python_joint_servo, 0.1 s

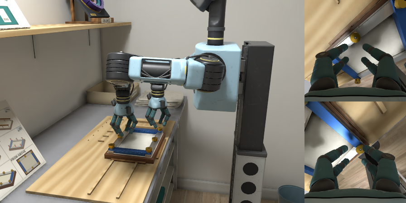R joints 61 45 -83 135 -114 94 45, 297 -106 915, 0 0 -100, -73 -68 0, 32, tips 19 -24 131, 19 25 131, -19 24 131, -19 -24 131. L joints 96 16 -113 97 -86 69 -51, 425 16 913, 0 0 -100, -64 -77 0, 32, tips 19 24 131, 19 -24 131, -19 -24 131, -19 23 130. Torso joints 736. Base. Camera 56 1143 1403, 20 -94 -29, -98 -21 0
right.servo_j([1.066, 0.780, -1.452, 2.359, -1.990, 1.647, 0.788])
right.gripper.move(0.032)
right.move_thumb(0.019, -0.024, 0.131)
right.move_index(0.019, 0.025, 0.131)
right.move_middle(-0.019, 0.024, 0.131)
right.move_ring(-0.019, -0.024, 0.131)
left.servo_j([1.683, 0.286, -1.969, 1.695, -1.504, 1.198, -0.888])
left.gripper.move(0.032)
left.move_thumb(0.019, 0.024, 0.131)
left.move_index(0.019, -0.024, 0.131)
left.move_middle(-0.019, -0.024, 0.131)
left.move_ring(-0.019, 0.023, 0.130)
torso.move(0.736)
base.move(0.000, 0.000, 0.000)

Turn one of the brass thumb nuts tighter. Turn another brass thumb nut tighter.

right.servo_j([1.150, 0.744, -1.418, 2.151, -1.906, 1.617, 0.483])
right.move_thumb(0.018, -0.025, 0.132)
left.servo_j([1.770, 0.424, -2.014, 1.982, -1.540, 1.172, -0.473])
torso.move(0.735)
